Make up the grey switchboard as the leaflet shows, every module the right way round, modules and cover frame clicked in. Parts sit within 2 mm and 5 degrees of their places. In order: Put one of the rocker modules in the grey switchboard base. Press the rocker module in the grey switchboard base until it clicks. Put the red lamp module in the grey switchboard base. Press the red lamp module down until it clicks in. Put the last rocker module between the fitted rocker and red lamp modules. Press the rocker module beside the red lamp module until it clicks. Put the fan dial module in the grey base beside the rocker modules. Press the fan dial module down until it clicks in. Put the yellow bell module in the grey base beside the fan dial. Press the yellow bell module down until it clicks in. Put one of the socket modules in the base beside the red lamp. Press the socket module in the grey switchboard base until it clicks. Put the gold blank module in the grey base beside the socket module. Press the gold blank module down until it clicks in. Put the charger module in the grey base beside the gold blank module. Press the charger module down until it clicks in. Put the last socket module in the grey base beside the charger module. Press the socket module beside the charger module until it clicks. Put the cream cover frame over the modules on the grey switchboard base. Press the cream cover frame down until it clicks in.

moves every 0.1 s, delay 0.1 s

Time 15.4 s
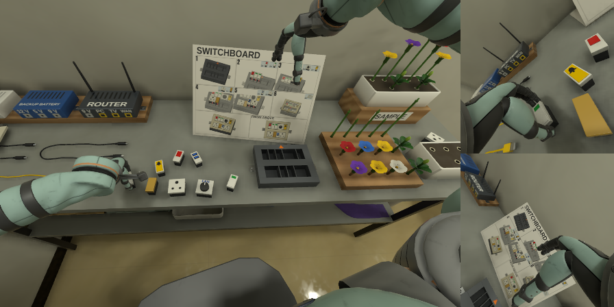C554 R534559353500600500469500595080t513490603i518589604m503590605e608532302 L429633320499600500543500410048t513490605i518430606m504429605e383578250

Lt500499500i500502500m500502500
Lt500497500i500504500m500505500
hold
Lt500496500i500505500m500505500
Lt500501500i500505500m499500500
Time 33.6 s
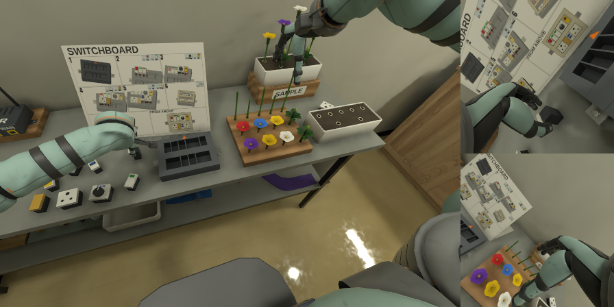C554 R534559353500600500469500595080t513490603i518589604m503590605e608532301 L427627345491600497527500404035t513485604i517437606m504437606e391577262

L495496498507499474500
L495498498507500474500
L495499497508500475500
L496500497507500476500e491508480
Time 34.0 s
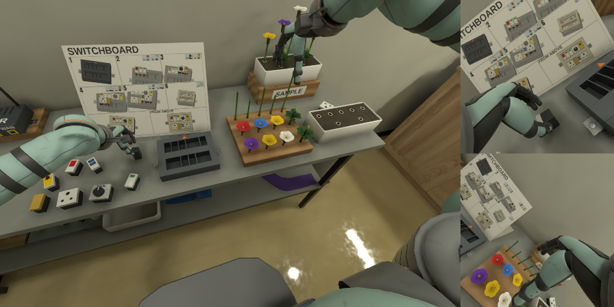C554 R534559353500600500469500595080t513490603i518589604m503590605e608532302 L426626345525597507528499404035t513485604i517437606m504437606e386579254

L496500498506500477500e494507484
L497500498506500479500e496509486
L498500499506500482500
L498500499505500486500
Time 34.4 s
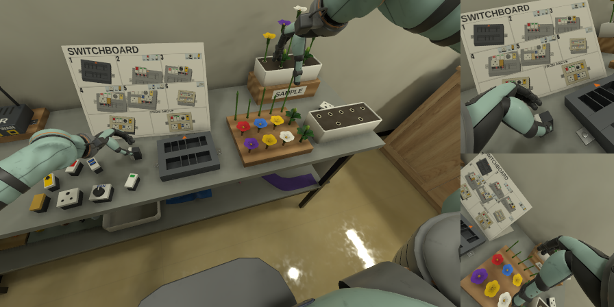C554 R534559353500600500469500595080t513490603i518589604m503590605e609532302 L425626345556581516528499404035t513485604i517437606m504437606e382583246

L499499499503499491500
L500499498501499495500
hold
hold
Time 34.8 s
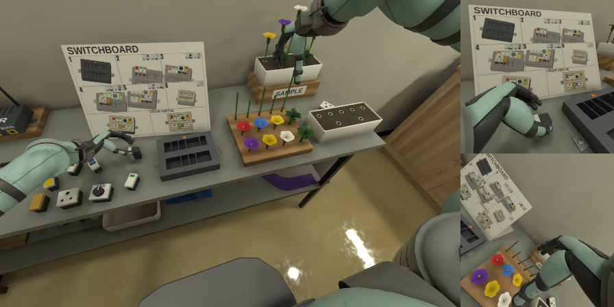C554 R534559352500600500469500595080t513490603i518589604m503590605e609532302 L425626345568571520528500404035t513485604i517437606m504437606e382585243

hold
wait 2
L502498499
hold
hold
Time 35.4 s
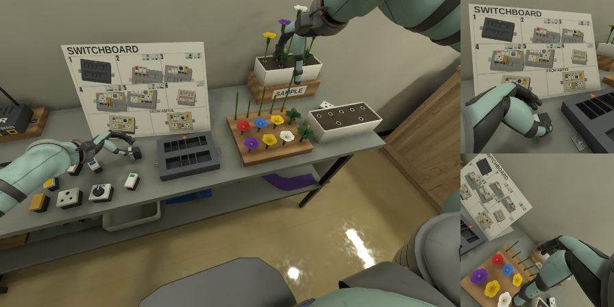C554 R534559353500600500469500595080t513490603i518589604m503590605e608532302 L426626345568571520528500404035t513485604i517437606m504437606e382585243

L500499499
hold
L500499499
L501504500
L502509500501501501500
L501512500
L500513500t500497500i500504500m500504500
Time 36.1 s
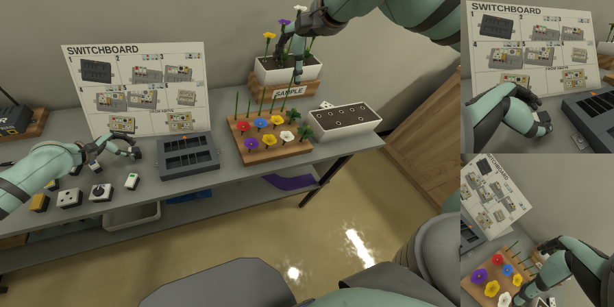C554 R534559353500600500469500595080t513490603i518589604m503590605e608532302 L426629345567571520527501404035t513485604i517437606m504437606e384587243

L501510499t500496500i500503500m500502500
L500506498t501490499i500507499m500504499
L500502498t500499500i500502500m500501500
Lt500493499i500506499m500504499
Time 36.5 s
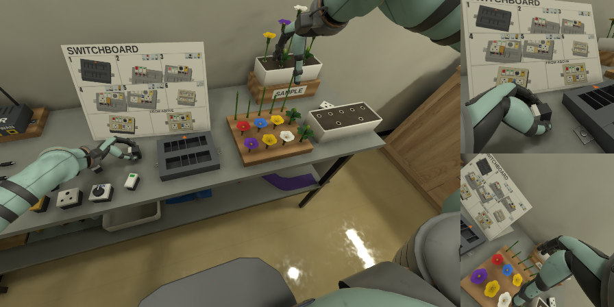C554 R534559352500600500469500595080t513490603i518589604m503590605e608532302 L426633345567571520527500404025t513478604i517442605m504440605e385589243

Lt500502500i500498500m500501500
Lt500497500i500504500m500505500
hold
Lt500497500m500505500
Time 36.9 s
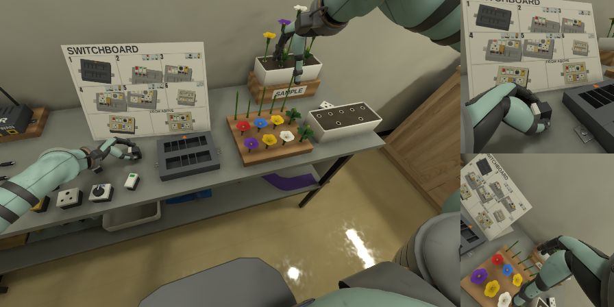C554 R534559353500600500469500595080t513490603i518589604m503590605e608532302 L426634345567571520528501404022t513478604i517443605m504442605e385589243

Lt500501500i501500500m500505500
Lt500499500i500501500m500501500
Lt500491498i500506498m500501499
Lt501483495i499511497m500503498
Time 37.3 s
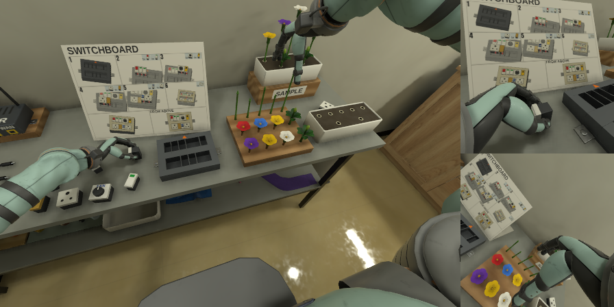C554 R534559352500600500469500595080t513490603i518589604m503590605e608532302 L426634345567571520528501404019t513478604i518446605m504446606e385589243

Lt502480493i499513496m500506497
L500496499
L500493499i500513495m500507497
L500488499
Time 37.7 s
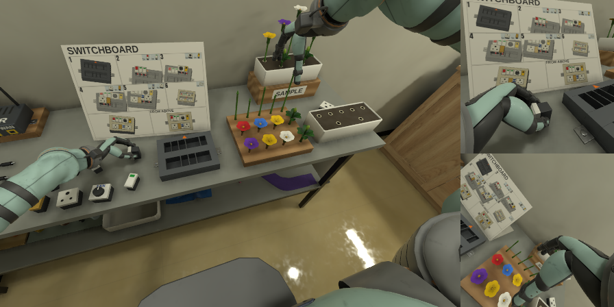C554 R534559352500600500469500595080t513490603i518589604m503590605e608532302 L426632345567571520528501404016t513475604i517447605m503446605e385589243

L500482499
L500483499
L501491499
hold
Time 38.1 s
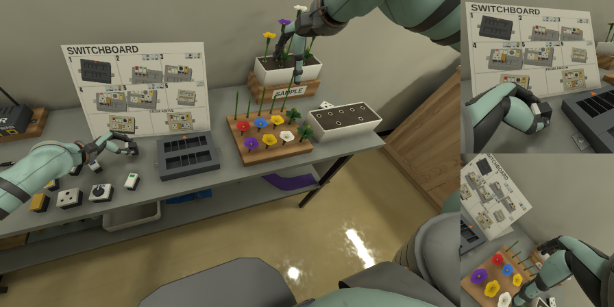C554 R534559353500600500469500595080t513490603i518589604m503590605e608532302 L426627345567571520528501404016t513475604i518447605m503447605e383586243

hold
L500498498497504510500
L500498498495507520500
L500498498495508524500
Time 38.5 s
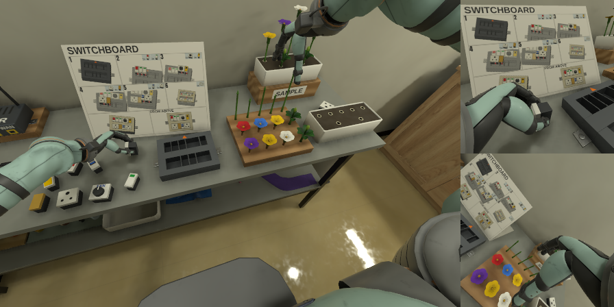C554 R534559353500600500469500595080t513490603i518589604m503590605e609532302 L425627345557581513522501403016t513475604i518447605m503447605e383583246

L501498498495508525500
L501498498495508525500
L501499498496508525500
L500499498498508525500
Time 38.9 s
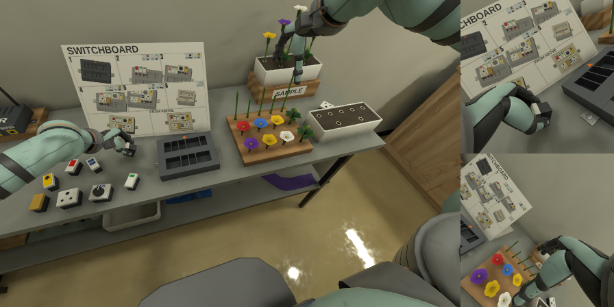C554 R534559352500600500469500595080t513490603i518589604m503590605e608532302 L424628344523597502510500401016t513475604i518447605m503447605e384577253

L500498498499508524500
L501498498499508524500
L501499498500508525500
L500499498501508525500
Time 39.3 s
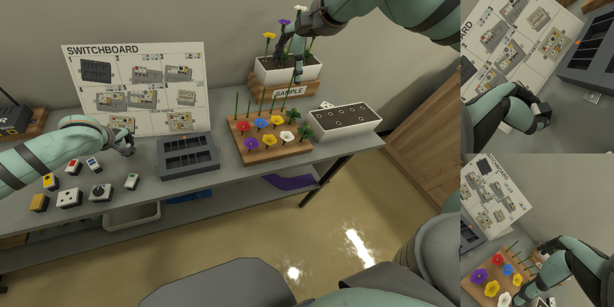C554 R534559352500600500469500595080t513490603i518589604m503590605e608532302 L423628344491600500499500400016t513475604i518447605m503447605e386575257

L501499498501508525500
L501501498502508525500e511499512
L501503498503508524500
L501507497503507521500
